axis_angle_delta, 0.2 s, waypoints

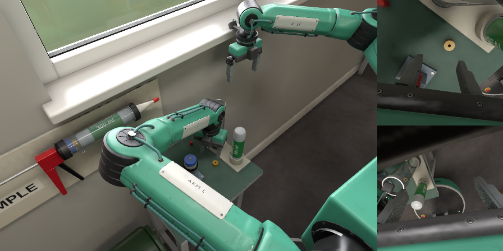R 648 -126 319, 0 0 -100, 0 -100 0, 110. L 570 75 88, 0 0 -100, -86 -52 0, 56. Base. Camera 98 443 844, 60 -36 -71, -55 -83 -5

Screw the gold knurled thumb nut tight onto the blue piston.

right position: 0.0 0.0 0.0
left position: -0.9 -1.8 -3.4; rotation: 0.01 -0.03 -1.00 12.5
base: 0.0 0.0 0.0
